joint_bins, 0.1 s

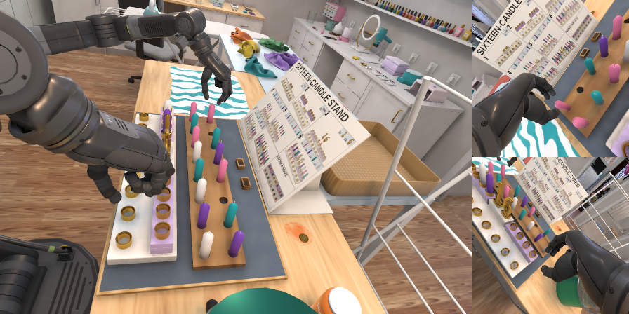R joints 117 62 -70 110 -84 88 -154, 449 -245 217, 0 0 -100, 90 43 0, 29, tips 15 25 124, 24 69 125, 7 69 125, -10 40 66, -21 39 59. L joints 102 45 -75 77 85 -72 7, 632 251 116, 0 0 -100, -91 42 0, 28, tips 14 -25 125, 24 -69 126, 6 -69 125, -10 -40 66, -21 -39 60. Torso joints 214. Base. Camera 492 -510 508, 26 74 -62, 96 -17 20

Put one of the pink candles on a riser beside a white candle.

128 128 128 128 128 128 128 78 128 128 128 128 128 128 128 128 128 128 128 128 128 128 128 124 129 128 130 126 131 129 64 129 125 128 128 131 128 128 130 127 128 128 128 128 128 128 128 128 128 128
